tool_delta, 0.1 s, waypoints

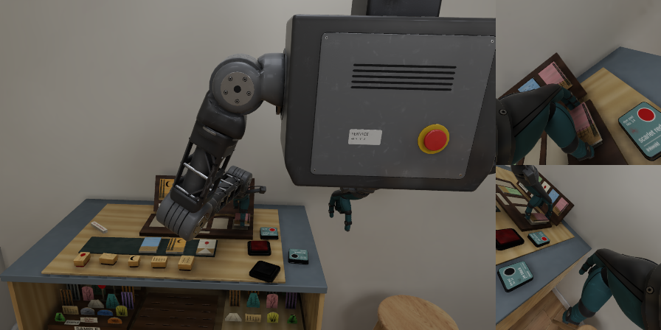R 307 529 1003, 0 100 -1, -30 1 95, 53, tips 15 0 124, 15 93 125, 6 44 74, -10 40 66. L -6 603 1150, -1 100 1, -3 1 -100, 80, tips 15 0 124, 24 -95 125, 6 -95 125, -11 -43 56. Base. Camera 652, 1 33 95, 100 -2 0

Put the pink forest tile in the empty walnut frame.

R500500500500500500501t500500500i500500500m500501500r500500500 L493499505500500500486t500490501i500505501m500505500r500500500 B500500500
